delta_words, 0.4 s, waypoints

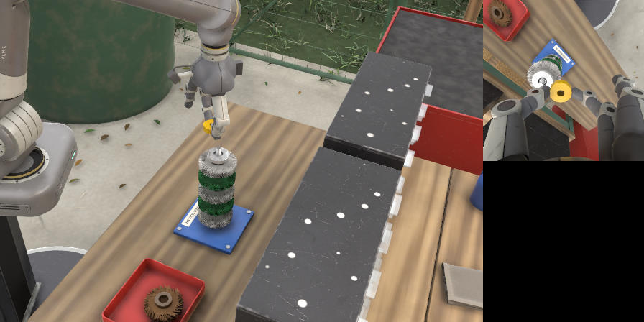R -20 718 1003, 1 100 0, -34 0 94, 35, tips 0 -36 175, 30 97 176, 0 23 176, -30 95 176. Camera 1012, 4 64 77, 100 -7 0

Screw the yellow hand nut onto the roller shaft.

R right 16 down 2 near 45 ccw 20 close 15t500524493i500500500m500465484r500500500
